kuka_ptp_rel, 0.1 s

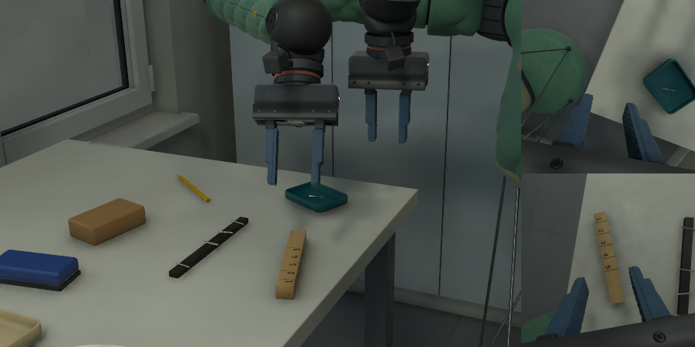R joints 96 24 -90 119 81 -63 30, 616 169 862, 18 46 -87, 93 -36 0, 46. L joints 131 32 -117 141 111 -63 157, 439 51 867, 0 0 -100, 87 -49 0, 35. Torso joints 446. Camera 840 1075 1218, -18 -92 -35, -98 21 -4

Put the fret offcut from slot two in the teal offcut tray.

R: PTP_REL {A1 0.03, A2 0.00, A3 0.06, A4 0.01, A5 0.06, A6 -0.05, A7 0.00}
